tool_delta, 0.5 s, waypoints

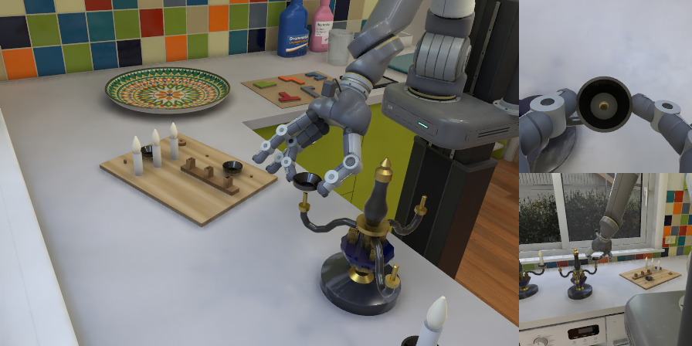R 112 413 706, -43 73 -53, -76 3 65, 47, tips 0 -38 176, 30 95 176, 0 33 177, -30 97 176. Camera 609, 3 50 86, 100 -5 0

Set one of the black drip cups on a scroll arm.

R492500510500499499485t500511498i500500500m500484496r500500500
